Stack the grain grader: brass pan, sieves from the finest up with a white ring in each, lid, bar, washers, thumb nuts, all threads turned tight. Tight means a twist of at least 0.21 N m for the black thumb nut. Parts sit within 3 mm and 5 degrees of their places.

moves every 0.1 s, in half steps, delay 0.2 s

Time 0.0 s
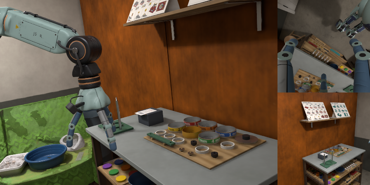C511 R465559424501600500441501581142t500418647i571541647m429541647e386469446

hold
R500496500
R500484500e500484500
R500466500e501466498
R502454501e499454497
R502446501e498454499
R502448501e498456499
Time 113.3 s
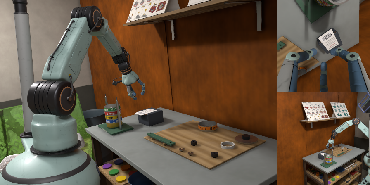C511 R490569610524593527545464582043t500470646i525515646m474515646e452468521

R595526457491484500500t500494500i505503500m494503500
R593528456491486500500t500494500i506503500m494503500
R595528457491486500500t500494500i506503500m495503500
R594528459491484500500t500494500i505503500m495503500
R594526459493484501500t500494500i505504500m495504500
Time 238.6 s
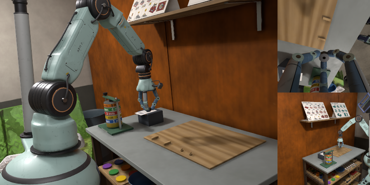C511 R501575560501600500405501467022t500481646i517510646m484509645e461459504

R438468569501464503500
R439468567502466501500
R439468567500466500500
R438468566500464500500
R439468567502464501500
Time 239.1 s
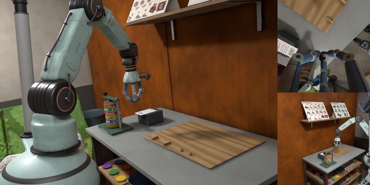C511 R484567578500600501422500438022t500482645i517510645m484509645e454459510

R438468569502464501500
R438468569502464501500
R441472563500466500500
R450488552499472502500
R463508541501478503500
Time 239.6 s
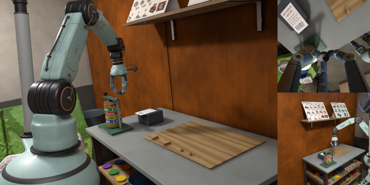C511 R467558596500600501447501415022t500482645i517510645m484509645e447462518

R481522521502488501500
R494530506
R500520500
R500508500
hold
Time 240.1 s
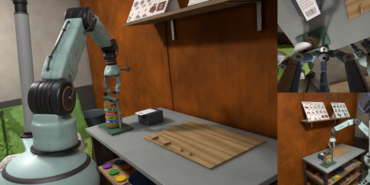C511 R458560605500600501462500408022t500482645i517510645m484509645e444467524

hold
R502506501
R502514501
R502516501
R500514500
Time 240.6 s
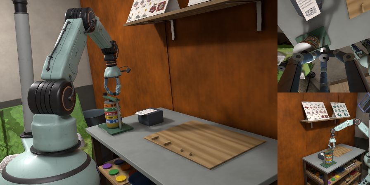C511 R458561605500600501462501408022t500482645i517510645m484509645e444468525

R500512500
R500510500
R500506500t500505498i491495496m509497496
Rt500506498i490495496m510496496
Rt500507497i489494495m511496495
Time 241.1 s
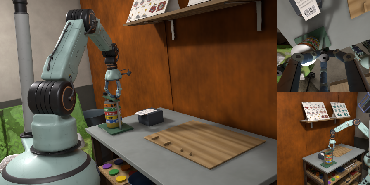C511 R458565605500600501462501408022t500482645i517510645m484509645e444469526

hold
R500504500500504500500
R500502500500524500500
R500502500500550500500
R500502500500578500500
R500502500500598500500
R500502500499606502500
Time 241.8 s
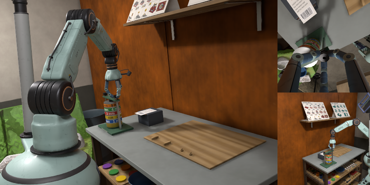C511 R458565605500600501450501413022t500482645i517509645m485510645e444469526

R500502500499608502500i487496494m510494495
R500502500498608499500
R500502500498610499500
R500502500500608500500
R500502500500610500500
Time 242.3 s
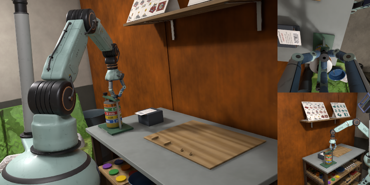C511 R459565605500600501400500497022t500481645i517509645m484510645e444469526

R500502500500606500500
R500502500499606502500
R500502500499608502500
R500502500500610500500
R498502499498608499500
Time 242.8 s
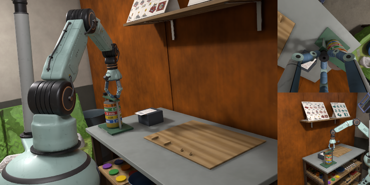C511 R459565604499600501444499583022t500481645i517510645m484509645e444469525

R500502500500608500500
R499502502500608500500
R500502500500608500500
R499502502500610500500
R499502502500608500500
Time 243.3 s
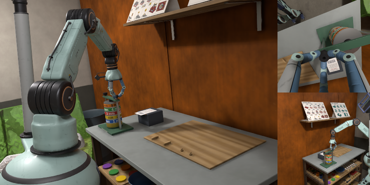C511 R459565604500600501540499592022t500481645i517510645m484509645e444469525

R500502500500606500500
R500502500500608500500
R499502502499608502500
R499502502499608502500
R500502500500610500500
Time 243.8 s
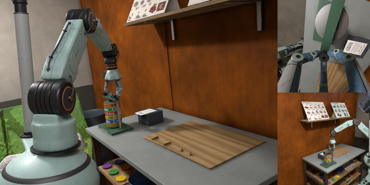C511 R458565604500600501599500514022t500481645i517510645m484509645e444469525

R500502500498608499500
R500502500498606499500
R500502500500608500500
R500502500500610500500
R500502500500602500500
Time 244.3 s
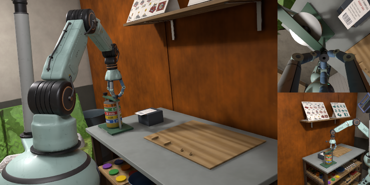C511 R458565605499600501573501431022t500481645i517510645m484509645e444469526

R500502500500562500500
R500502500500522500500
hold
hold
R500500500t501505498i491496496m508496497
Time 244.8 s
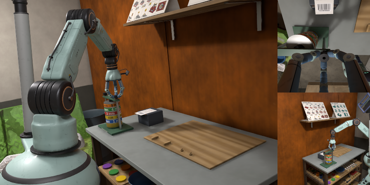C511 R458565605499600501502501400022t500481645i517510645m484509645e444469525

R500498500498496499500t500502499i497499499m503499499
R500498500498474499500t500499500i501501500m499501500
R500498500500448500500t500497500i503502500m497502500
R500498500502422501500
R501498498500402500500
R500500500500394500500
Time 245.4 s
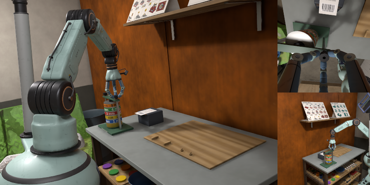C511 R458565605500600501521501402026t500480646i518511645m482510646e444469526

R500500500500394500500t500498500m499501500
R500500500500392500500t500497501i501500501m498501501
R500500500500390500500i502501501
R500500500500392500500m498501501
R500500500500394500500
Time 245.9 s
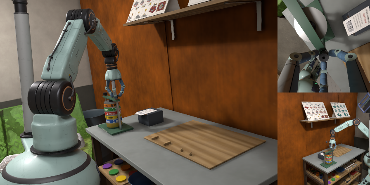C511 R458565605500600501592500461031t500477646i520512645m480512646e444469525

R500500500500392500500t500499500
R500500500500392500500
R500500500499390502500
R500500500499390502500
R500500500500394500500
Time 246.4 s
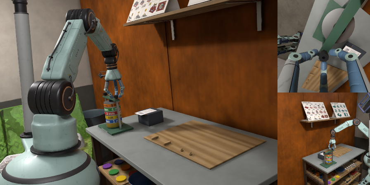C511 R458565605501600501582499558034t500475646i521513646m478512646e444469525

R500500500500394500500
R500500500500390500500
R500500500500392500500
R500500500500392500500
R500500500500392500500
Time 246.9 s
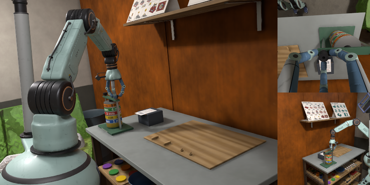C511 R458565605500600501494499600034t500475646i521513646m478512646e444469525

R500500500500392500500
R500500500500390500500
R500500500500392500500
R500500500500392500500
R500500500500390500500
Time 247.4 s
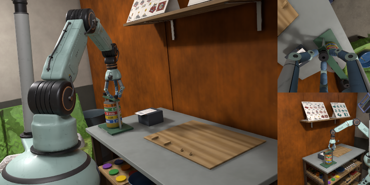C511 R458565605500600501417499556034t500475646i521513646m478512646e444469525

R500500500500392500500
R500500500500392500500
R500500500500392500500m501500500
R500500500500394500500t500504499i496497499m505497498
R500500500500398500500t500504500i497498500m504498500
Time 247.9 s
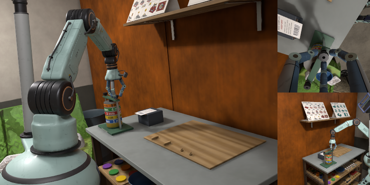C511 R458565605500600501413500450034t500475646i521513646m478512646e444469525

R498502499500436500500i498499500m501500500
R498502499500482500500t500503499i496498499m504498499
R500502500500522500500t500507497i491495496m509495496
R500500500500550500500t500509496i488493494m512493494
R500500500500578500500t500506498i491495497m508495497
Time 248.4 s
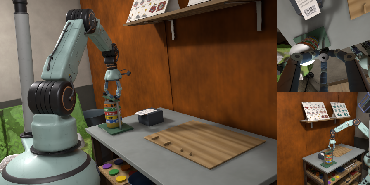C511 R458565604500600501463500407027t500479646i519511646m482511646e444469526

R500500500500598500500i492496497
R502500501500608500500t500506497i491496496m508494496
R502500501500610500500t500507497i490495495
R500500500500608500500m509493495
R500500500500608500500
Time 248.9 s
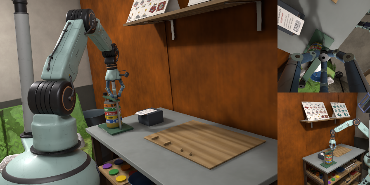C511 R458565605500600501410500456022t500480645i517509645m485510645e444469526

R500500500500610500500
R500500500500608500500
R500500500500608500500
R500500500500610500500
R498500499500608500500
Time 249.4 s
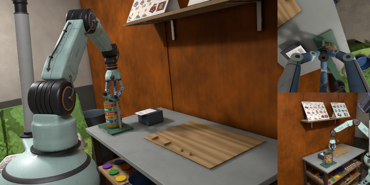C511 R458565605500600501415499553022t500480645i516509645m484509645e444469525

R498500499500608500500
R498500499499610502500
R498500499499608502500
R498500499500610500500
R498500499500608500500
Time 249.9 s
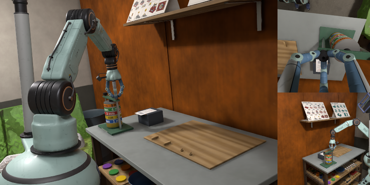C511 R459565605500600501489499599022t500480645i516509645m484509645e444469525

R498500499500608500500
R498500499500608500500
R497500501500608500500
R497500501500608500500
R497500501500608500500
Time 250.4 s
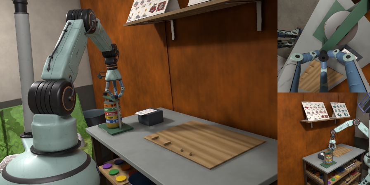C511 R459565605500600501585499553022t500481645i516510645m484509645e444469526

R497500501500608500500
R497500501502608501500
R497500501502606501500
R497500501500610500500
R499500502500610500500
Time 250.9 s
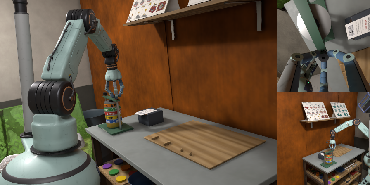C511 R459565604500600501590500456022t500481645i516510645m484510645e444469525

R499500502500608500500
R499500502500600500500
R499500502500564500500i491494496m508492495
R499500502500524500500
hold
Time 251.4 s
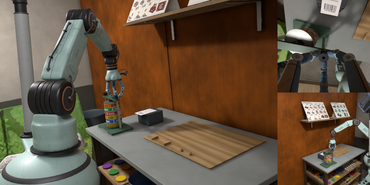C511 R458565604500600501512501401022t500481645i516510645m484510645e444469526

hold
R499498502t500505498i493496497m506494497
R499498502500494500500t500502499i498499499m502498499
R499498502500474500500t500499500i501500500m499501500
R499498502500450500500t500497500i503501500m497501500
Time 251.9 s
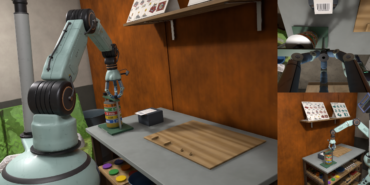C511 R458565604500600501502501400022t500480645i517510646m484510645e444469526

R500498500500422500500
R500500500500402500500
R500500500500394500500m499501500
R500500500500390500500t500499501i501501501m498502501
R500500500500392500500t500498501i502501501
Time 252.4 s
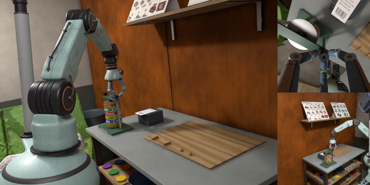C511 R458565605500600501562500421028t500478645i520511646m482511645e444469526

R500500500500392500500m498501501
R500500500500392500500i501501500
R500500500500390500500t500499500i501501500m498500500
R500500500499392502500
R500500500499392502500
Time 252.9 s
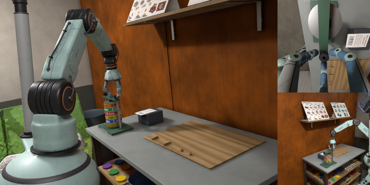C511 R458565605501600501599499511033t500476646i521512647m480512646e444469525

R502500501500390500500m499501500
R500500500500390500500
R500500500500392500500
R500500500500394500500
R500500500500392500500
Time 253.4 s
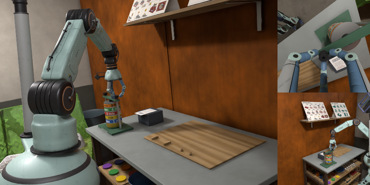C511 R458565605500600501543499590035t500475646i522513647m478513646e444469525

R500500500500392500500
R500500500500392500500
R500500500500392500500
R500500500500392500500
R500500500500392500500
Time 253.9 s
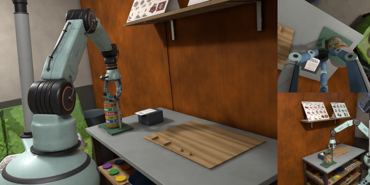C511 R458565605500600501446499584035t500475646i522513647m478513646e444469525

R500500500500392500500
R500500500500390500500
R500500500500390500500
R500500500500392500500
R500500500500392500500
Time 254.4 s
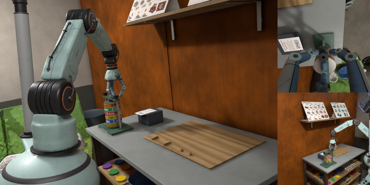C511 R458565605500600501400500499035t500475646i522513647m478513646e444469525

R500500500500392500500
R500500500500390500500t500503499i495497498m504497498
R500500500500398500500t500504500i496498500m504498500
R500502500500436500500i498499500m502499500
R500502500500480500500t500502499i496498499m504498499
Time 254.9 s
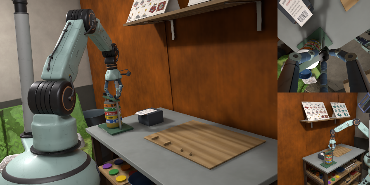C511 R458565605500600500447500415031t500476646i520511646m479512646e444469526

R500502500500520500500t500506497i491495496m509495496
R500502500500550500500t500504499i493496498m506496498
R500500500500580500500t500502500i496498499m502499500
R500500500501598498500t500503499i494498498m502498499
R500502500501608498500t500504498i493498497m504497498
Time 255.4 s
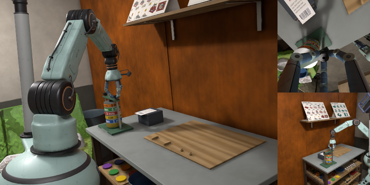C511 R458565605500600500448500415023t500480645i518509646m484510645e444469526

R499500502500608500500t500505498i492497496m506496497
R499500502500610500500t500506498i491497496m507495497
R499500502500608500500i489497495m508494496
R500500500500610500500t500507497
R500500500500610500500
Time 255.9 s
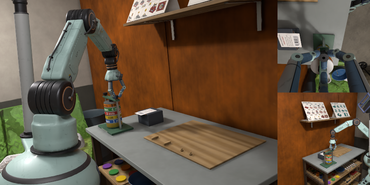C511 R458565605500600501400500505023t500481645i517509645m484510645e444469526

R500500500500610500500
R499500502500608500500
R500500500500606500500
R500500500500610500500
R500500500500610500500
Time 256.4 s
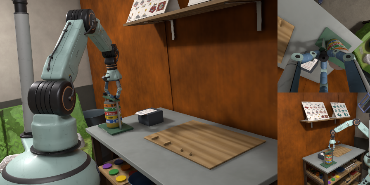C511 R458565605500600501451499587022t500481645i517509645m484509645e444469526

R500500500500608500500
R500500500500606500500
R500500500500610500500
R500500500500608500500
R500500500500610500500
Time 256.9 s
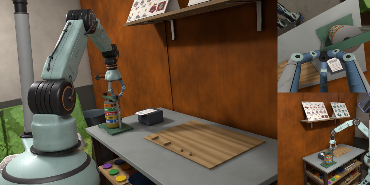C511 R458565605500600501548499588022t500481645i517509645m484509645e444469526

R500500500500610500500
R500500500500608500500
R500500500500608500500
R498500499501608498500t500506498m509494496
R498500499501610498500
